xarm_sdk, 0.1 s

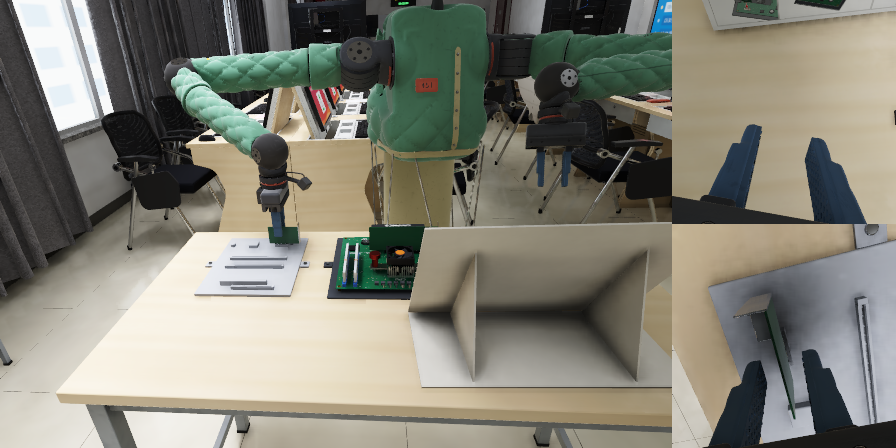R 483 -489 860, -1 0 -100, 99 -11 -1, 28. L 619 133 1006, 39 -8 -92, -38 -92 -8, 34. Base. Camera 1452 -335 1325, -90 -1 -43, 2 100 -5
right.set_servo_cartesian([482.8, -489.4, 860.1, -179.6, 0.0, 83.9])
right.set_gripper_position(218)
left.set_servo_cartesian([619.1, 132.5, 1005.8, -174.7, -22.8, -24.3])
left.set_gripper_position(265)
base.move(0.0, 0.0, 0.0)

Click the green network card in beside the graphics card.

right.set_servo_cartesian([482.9, -489.3, 860.2, -179.9, 0.1, 83.9])
left.set_servo_cartesian([619.0, 132.8, 1005.9, -174.8, -22.8, -24.3])
